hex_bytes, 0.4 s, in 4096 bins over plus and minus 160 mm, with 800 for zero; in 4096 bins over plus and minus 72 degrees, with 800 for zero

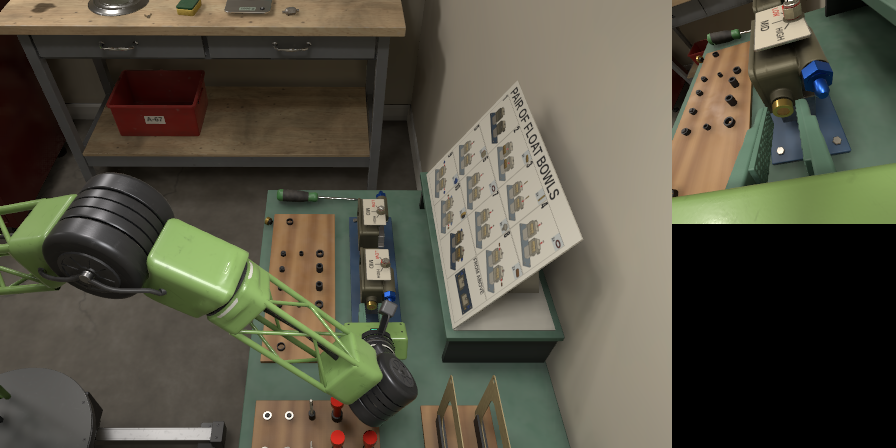R 77 908 588, 0 42 91, 100 -1 0, 26. Base. Camera 1866, 1 75 67, 100 -1 0

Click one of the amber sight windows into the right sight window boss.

7F78027F0800800800C078008007FF
